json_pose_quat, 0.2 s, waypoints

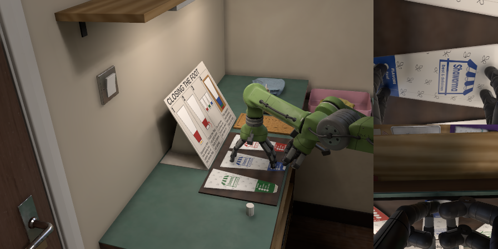R 451 -85 800, 50 0 -86, 0 100 0, 0, tips 0 0 147, 18 11 108, -18 11 108, -18 -11 109. L 566 -79 800, 1 0 -100, 100 -1 1, 126, tips 18 74 146, 18 -74 147, -18 -74 147, -18 74 147. Base. Camera 345 1086 1572, 33 -82 -46, -94 -34 -6
{"right": {"position": [0.451, -0.085, 0.800], "rotation": [0.261, 0.001, 0.965, -0.001], "gripper": 0.000, "thumb": [0.000, 0.000, 0.147], "index": [0.018, 0.011, 0.108], "middle": [-0.018, 0.011, 0.108], "ring": [-0.018, -0.011, 0.109]}, "left": {"position": [0.566, -0.079, 0.800], "rotation": [0.004, 0.709, 0.705, 0.004], "gripper": 0.126, "thumb": [0.018, 0.074, 0.146], "index": [0.018, -0.074, 0.147], "middle": [-0.018, -0.074, 0.147], "ring": [-0.018, 0.074, 0.147]}, "base": [0.000, 0.000, 0.000]}

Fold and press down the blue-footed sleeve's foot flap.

{"right": {"position": [0.452, -0.085, 0.797], "rotation": [0.260, 0.001, 0.966, 0.000], "thumb": [0.000, 0.000, 0.146], "ring": [-0.018, -0.011, 0.108]}, "left": {"position": [0.566, -0.079, 0.796], "rotation": [0.007, 0.709, 0.705, 0.008], "index": [0.018, -0.071, 0.148], "middle": [-0.018, -0.070, 0.148]}}
